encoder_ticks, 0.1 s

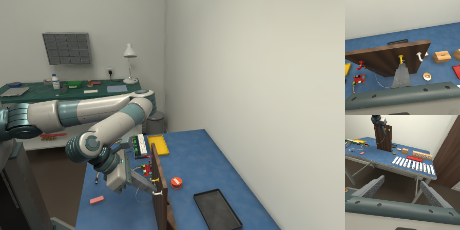R joints 60 23 -35 75 -79 84 -55, 710 -39 199, -4 88 -47, 100 6 1, 128. L joints -35 96 42 132 -117 116 120, 410 615 219, 8 66 -75, 99 -13 0, 0. Torso joints 645. Camera 858 490 723, -82 34 -45, 37 93 3
2736,2308,1652,2902,1152,3003,1424,128,1652,3140,2521,3553,714,3367,3415,0,645

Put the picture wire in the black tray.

2736,2308,1653,2902,1152,3003,1424,128,1691,3159,2485,3559,738,3365,3434,0,644
